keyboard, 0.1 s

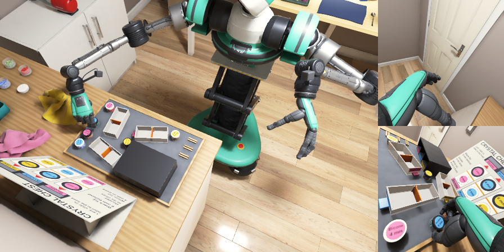R -412 931 609, 0 100 0, 32 0 -95, 30, tips 15 16 124, 15 78 126, 6 44 75, -10 40 66, -21 39 59. L 288 682 371, -63 65 -42, -66 -17 73, 96, tips 15 12 123, 21 -106 124, 4 -106 125, -13 -107 122, -28 -104 102. Base. Camera 976, 0 85 53, 100 0 0

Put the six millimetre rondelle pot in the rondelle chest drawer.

R> x4 thumb 0 4 0 index 1 -5 0
